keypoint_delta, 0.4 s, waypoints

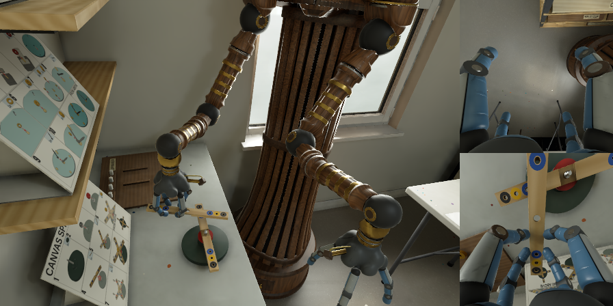R -165 746 737, 0 100 1, -74 1 -67, 43, tips 0 -31 179, 32 1 178, 1 31 178, -31 -1 178. L 403 731 468, 0 100 0, -86 0 52, 195, tips 0 110 179, 110 0 179, 0 -110 179, -110 0 179. Base. Camera 869, 4 55 84, 100 -7 0

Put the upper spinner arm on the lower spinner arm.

R559505435481500497522500501t500505498i493495497m496494498r505504498 L500500500500500500500500500 B500500500
